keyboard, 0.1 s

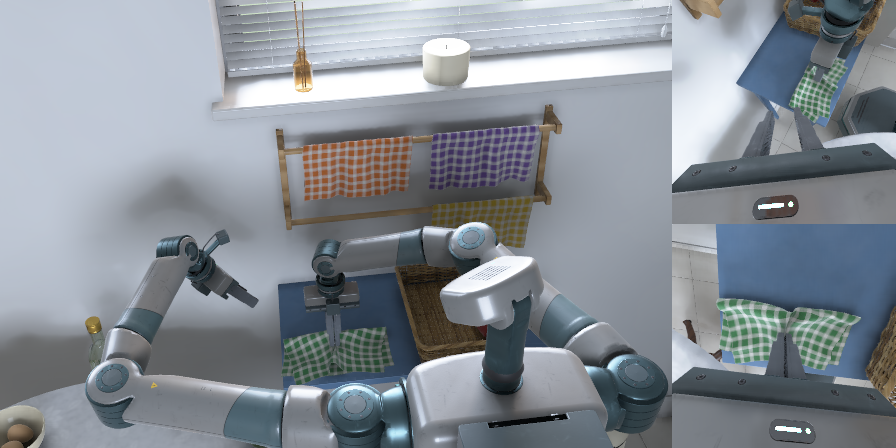R -67 1316 1338, 0 100 0, 100 0 10, 2. L -268 1156 1329, 43 82 38, 65 1 -76, 37. Base. Camera 1364, -3 58 81, 100 5 0

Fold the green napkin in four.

R> f4 x2
